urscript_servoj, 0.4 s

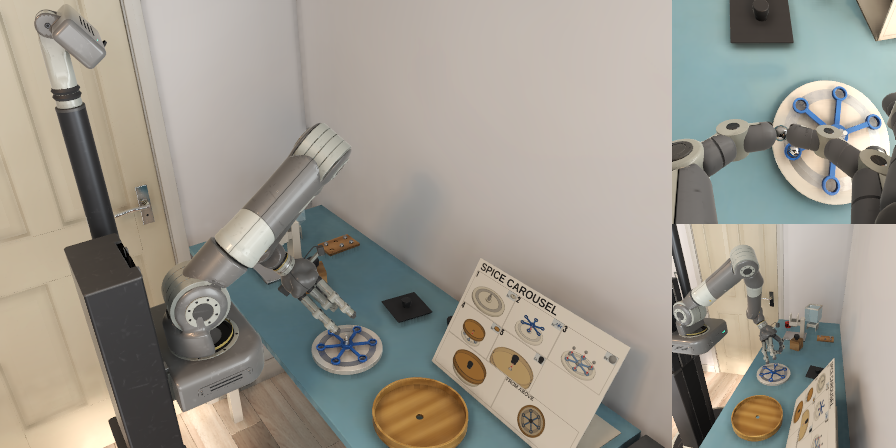R joints 7 50 53 140 96 -88 83, 468 159 101, 61 -27 -75, -31 -95 9, 8, tips 0 -19 158, 30 100 173, 0 12 161, -30 100 174. Torso joints 847. Camera -187 -1024 1073, 44 76 -47, 85 -52 -5
servoj([0.1140, 0.8647, 0.9292, 2.4371, 1.6765, -1.5339, 1.4556])
rq_move(241)
set_thumb([0.000, -0.019, 0.158])
set_index([0.030, 0.100, 0.173])
set_middle([0.000, 0.012, 0.161])
set_ring([-0.030, 0.100, 0.174])
set_torso([0.847])

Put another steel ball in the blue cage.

servoj([0.0610, 0.9022, 0.8524, 2.5058, 1.8122, -1.5368, 1.7168])
rq_move(255)
set_thumb([0.000, -0.015, 0.156])
set_middle([0.000, 0.006, 0.158])
set_torso([0.846])
